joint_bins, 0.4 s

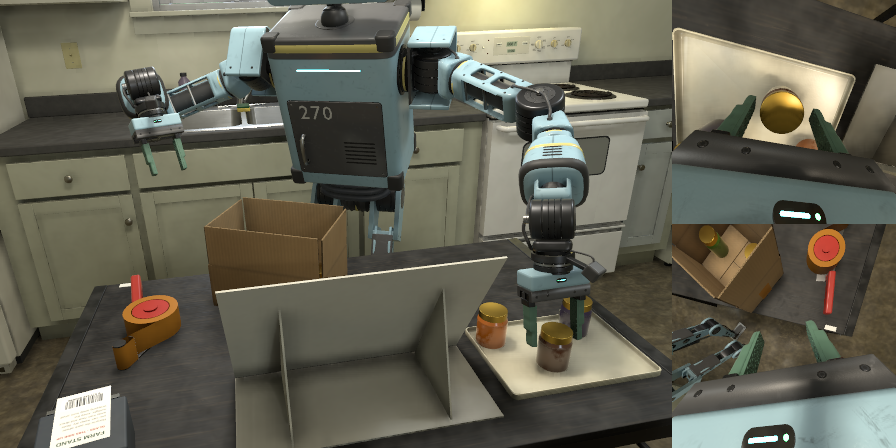R joints 47 64 -15 124 85 -88 -13, 427 -308 1023, 27 37 -89, 82 -58 1, 60. L joints 94 54 -102 56 -92 53 -145, 576 557 814, 21 12 -97, 49 -87 0, 75. Torso joints 465. Base. Camera 1418 447 1362, -87 -30 -39, -31 95 -3

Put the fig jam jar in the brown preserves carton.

128 128 128 128 128 128 128 139 128 128 128 128 128 128 128 102 128 128 128 128
